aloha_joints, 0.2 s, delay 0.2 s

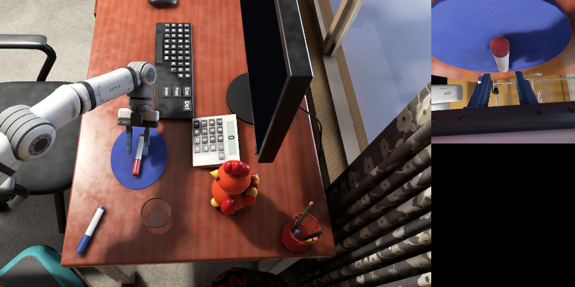R joints -6 76 42 -28 109 -31, 657 -38 778, -63 -51 -58, 63 -78 0, 36. Torso joints 415. Camera 422 -492 1752, 38 27 -89, 67 -74 6
[-0.103, 1.320, 0.738, -0.492, 1.907, -0.539, 0.33, 0.415]

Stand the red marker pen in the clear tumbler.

[-0.097, 1.361, 0.700, -0.486, 1.908, -0.531, 0.33, 0.415]
